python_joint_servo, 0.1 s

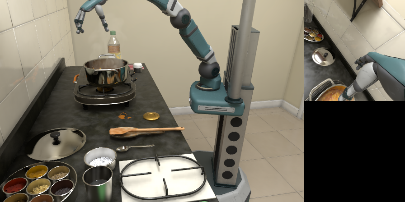R joints -34 30 36 77 -1, 571 358 1205, 0 -1 -100, 83 56 0, 93, tips 15 -12 123, 19 106 124, 4 86 123. Torso joints 475. Base. Camera 184 1318 1343, 13 -90 -41, -99 -15 0
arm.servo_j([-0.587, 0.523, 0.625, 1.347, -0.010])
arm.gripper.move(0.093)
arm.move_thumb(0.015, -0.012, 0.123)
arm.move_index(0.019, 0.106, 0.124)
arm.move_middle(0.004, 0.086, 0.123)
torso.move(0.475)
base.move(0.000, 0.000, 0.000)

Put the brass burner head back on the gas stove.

arm.gripper.move(0.072)
arm.move_index(0.016, 0.106, 0.124)
arm.move_middle(0.006, 0.042, 0.079)
